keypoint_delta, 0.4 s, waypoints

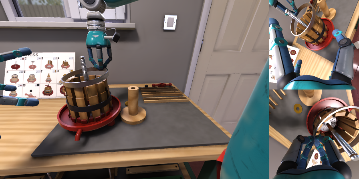R -133 85 412, -1 100 0, -97 -1 -24, 0, tips 0 -7 121, 6 0 122, 0 7 122, -7 0 122. L -258 102 203, 43 53 74, 86 0 -50, 120, tips 0 67 123, 96 0 108, 0 -66 123, -96 0 108. Base. Head -46 24. Camera 298, 0 41 91, 100 0 0

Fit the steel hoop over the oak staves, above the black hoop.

R502505505491501488491499488t499526478i464500463m498461458r536500463 L517499529479500513523500488t500487500i500500500m500513500r500500500 B500500500
